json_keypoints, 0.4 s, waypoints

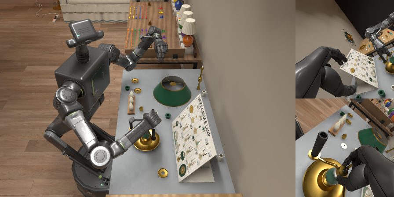R 375 -35 131, -7 0 -100, -38 92 3, 12, tips 17 28 124, 17 65 125, 7 45 63, -10 43 55, -22 42 50. L 329 370 340, 35 -54 -76, -42 64 -65, 63, tips 15 -8 125, 24 -85 126, 6 -86 125, -10 -41 66, -21 -39 59. Base. Camera 681 -864 1197, -24 69 -69, 94 33 0
{"right": {"points": [383.1, -34.5, 251.2, 380.7, -49.3, 131.1, 368.5, -20.1, 131.9], "thumb": [17.2, 28.1, 124.1], "index": [16.9, 64.9, 125.3], "middle": [6.6, 44.7, 63.1], "ring": [-10.0, 43.1, 55.4], "little": [-22.2, 41.5, 50.5]}, "left": {"points": [286.6, 435.8, 431.7, 311.3, 396.9, 313.4, 345.8, 343.9, 367.1], "thumb": [15.0, -7.6, 124.7], "index": [23.7, -85.5, 125.5], "middle": [6.2, -85.6, 125.5], "ring": [-9.8, -40.8, 65.6], "little": [-20.9, -38.9, 59.4]}, "base": [0.0, 0.0, 0.000]}

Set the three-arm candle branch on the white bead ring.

{"right": {"points": [382.7, -34.4, 250.3, 379.8, -48.6, 130.3, 368.6, -20.8, 131.0], "thumb": [17.6, 27.5, 124.2], "index": [16.8, 64.9, 125.3], "middle": [6.6, 44.8, 63.0], "ring": [-10.1, 43.3, 55.2], "little": [-21.8, 41.5, 50.4]}, "left": {"points": [286.4, 435.8, 431.7, 311.3, 396.8, 313.5, 345.6, 344.1, 367.0], "index": [23.7, -85.0, 125.5], "middle": [6.2, -85.8, 125.5], "ring": [-9.9, -40.8, 65.3], "little": [-20.6, -39.0, 59.5]}, "base": [0.1, 0.0, 0.000]}
